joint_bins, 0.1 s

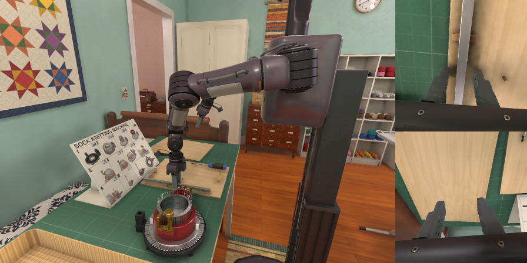R joints 97 72 -111 115 -63 -23 -49, 485 -339 219, 36 -10 -93, 5 99 -9, 44. L joints 81 3 -128 68 -51 5 -21, 487 34 28, 0 0 -100, 0 -100 0, 34. Torso joints 905. Base. Camera 163 794 560, 27 -91 -32, -96 -28 0

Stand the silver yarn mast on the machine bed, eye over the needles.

128 128 128 128 128 128 128 102 128 128 128 128 128 128 128 0 128 128 128 128
